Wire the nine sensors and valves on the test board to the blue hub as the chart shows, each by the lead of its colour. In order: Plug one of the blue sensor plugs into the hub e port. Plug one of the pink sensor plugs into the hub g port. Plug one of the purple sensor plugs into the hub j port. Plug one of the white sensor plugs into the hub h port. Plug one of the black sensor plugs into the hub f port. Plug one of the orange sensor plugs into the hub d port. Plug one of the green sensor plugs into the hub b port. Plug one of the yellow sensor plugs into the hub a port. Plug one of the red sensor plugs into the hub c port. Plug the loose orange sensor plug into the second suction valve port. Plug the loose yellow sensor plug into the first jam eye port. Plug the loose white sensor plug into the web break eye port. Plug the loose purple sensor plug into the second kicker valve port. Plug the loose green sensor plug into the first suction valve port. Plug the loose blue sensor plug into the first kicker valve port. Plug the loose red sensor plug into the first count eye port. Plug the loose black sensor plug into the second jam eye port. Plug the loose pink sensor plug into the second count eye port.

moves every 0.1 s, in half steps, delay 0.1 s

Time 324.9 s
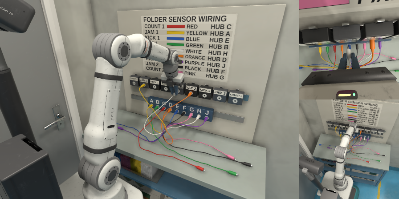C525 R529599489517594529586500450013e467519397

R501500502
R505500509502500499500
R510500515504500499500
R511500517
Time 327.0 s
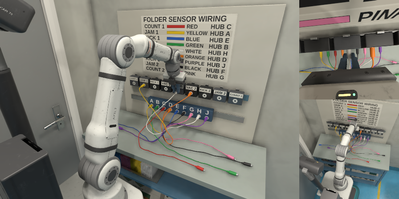C525 R532599494518593531586501450013e470521401

hold
hold
hold
R499502496497500500511
hold
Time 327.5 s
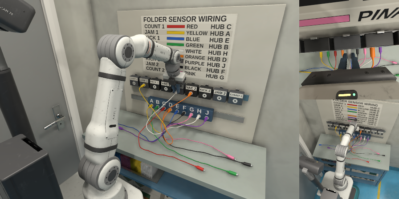C525 R532599494518593532587501450013e470521400

hold
hold
hold
hold
R497494500
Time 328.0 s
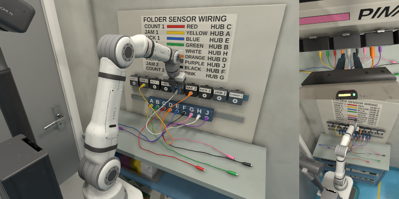C525 R532599493518593531587500450024e470521401

R493484498500498500500
R476470494500492500500
R455456491500486500500
R430454491500478500500
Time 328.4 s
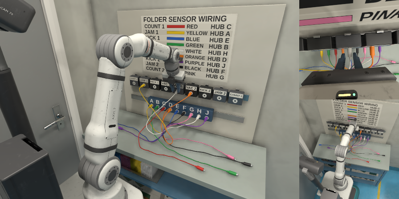C525 R530596493517593531588500452024e469520399

R408466496500470500500
R393482504498466501500
R386494510498466501500
R385500516498466501500
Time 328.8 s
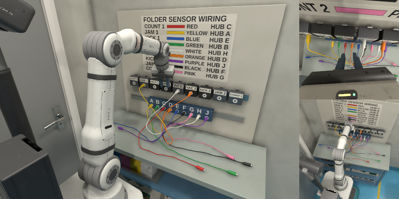C525 R515589492512593534594500467024e461517392

R386502520501466502500
R386502523501466502500
R387502527500466500500
R387506527498466501500
